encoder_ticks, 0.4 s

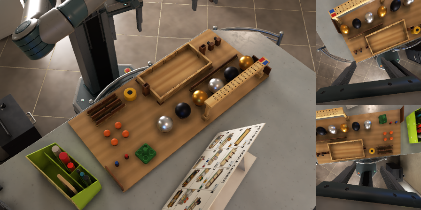R joints 108 32 -76 120 -64 102 -71, 448 -110 1284, 0 0 -100, -28 -96 0, 92. L joints 96 54 -72 121 106 -108 54, 487 285 1220, -1 0 -100, -27 -96 0, 95. Torso joints 816. Base. Camera 1197 -598 2181, -40 34 -85, 65 76 0
3281,2408,1188,3408,1318,3213,1238,92,3143,2668,1227,3420,3251,822,2659,95,816,0,0,2048

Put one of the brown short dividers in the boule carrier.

3252,2495,1077,3467,1234,3129,1380,20,3123,2691,1177,3357,3181,863,2340,20,816,0,0,2048
